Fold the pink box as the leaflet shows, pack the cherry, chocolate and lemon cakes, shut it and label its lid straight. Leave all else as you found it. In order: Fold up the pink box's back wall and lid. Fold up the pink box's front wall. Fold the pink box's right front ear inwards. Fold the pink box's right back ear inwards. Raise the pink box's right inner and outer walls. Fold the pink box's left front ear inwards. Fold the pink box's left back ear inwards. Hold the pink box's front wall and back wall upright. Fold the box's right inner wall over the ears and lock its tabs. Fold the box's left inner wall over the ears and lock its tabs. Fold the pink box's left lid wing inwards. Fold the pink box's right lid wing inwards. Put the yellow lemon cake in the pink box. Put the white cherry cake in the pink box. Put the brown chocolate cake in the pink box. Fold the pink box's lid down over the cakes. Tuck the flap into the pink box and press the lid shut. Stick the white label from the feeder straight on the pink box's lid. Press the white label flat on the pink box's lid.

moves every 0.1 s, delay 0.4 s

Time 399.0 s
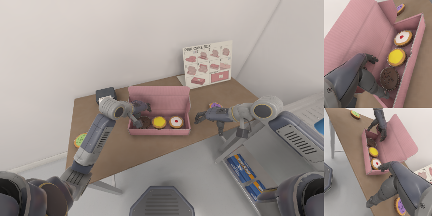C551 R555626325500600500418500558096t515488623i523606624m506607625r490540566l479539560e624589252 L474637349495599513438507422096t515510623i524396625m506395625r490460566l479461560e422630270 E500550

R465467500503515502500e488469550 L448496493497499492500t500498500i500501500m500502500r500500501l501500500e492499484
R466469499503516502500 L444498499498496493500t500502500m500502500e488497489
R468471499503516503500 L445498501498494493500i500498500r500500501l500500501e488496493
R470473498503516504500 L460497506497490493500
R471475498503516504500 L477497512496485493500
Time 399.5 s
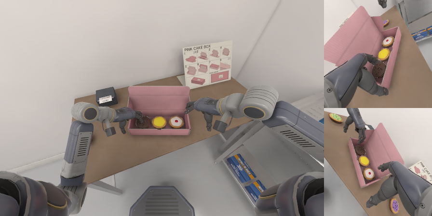C551 R537608326500600507435495576096t515488623i523606624m506607625r490540566l479539560e623579271 L461633332509600501426508434084t515501625i523404626m506401625r490460566l479461559e421633259 E500550

R473476498503516504500 L490498515495483494500
R475478499503515504500 L497498516495483495500
R485486499502509503500 L501499515495483495500
L503499515495483495500
L505498515495482495500
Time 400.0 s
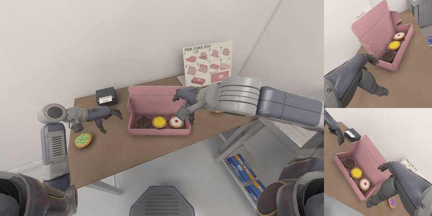C551 R520592326498599513461487591096t515488623i523606624m506607625r490540566l479539560e610560297 L438632335524597499439514422085t515503625i524403626m506403625r490460567l478461560e417631255 E500550

R502500499 L507498514495482496500
L511499511495483496500
L515500509495483496500
L519501508495482497500
L521501506495483498500
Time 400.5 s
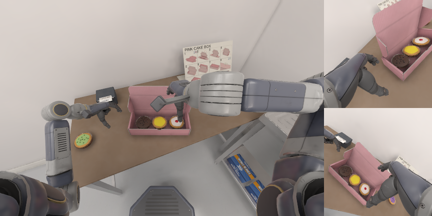C551 R513586326496599517475483595096t515488623i523606624m506607625r490540566l479539560e599553306 L438631344534594499470510405085t515503625i524403626m506403625r490460567l478461560e418631258 E500550

L514500503497490499500
L505499500
hold
hold
hold
